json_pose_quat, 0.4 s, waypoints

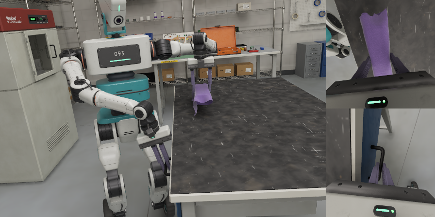R 549 98 38, 7 25 -97, -27 -93 -26, 12. L 219 388 243, -1 0 -100, 31 95 0, 69. Base. Camera 1494 -90 606, -93 19 -31, 23 97 -9
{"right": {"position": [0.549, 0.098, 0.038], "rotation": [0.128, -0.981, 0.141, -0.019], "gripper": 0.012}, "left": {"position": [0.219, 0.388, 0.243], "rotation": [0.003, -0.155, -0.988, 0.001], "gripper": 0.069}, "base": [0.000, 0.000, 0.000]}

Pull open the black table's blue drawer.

{"right": {"position": [0.548, 0.099, 0.038], "rotation": [0.129, -0.982, 0.140, -0.018], "gripper": 0.001}, "left": {"position": [0.219, 0.388, 0.244], "gripper": 0.059}}
